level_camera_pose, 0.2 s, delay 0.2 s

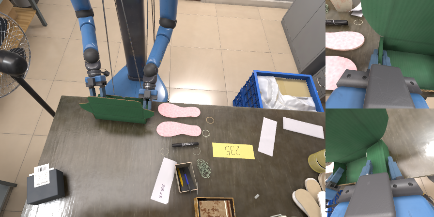R -292 904 528, 14 61 -78, -94 34 10, 47. L -42 933 473, -8 48 -87, -99 4 11, 13. Base. Camera 973, 4 88 47, 100 -5 0
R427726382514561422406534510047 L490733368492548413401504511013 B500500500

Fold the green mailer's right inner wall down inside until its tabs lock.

R428728378502562422402516510046 L489734368492547412401508513007
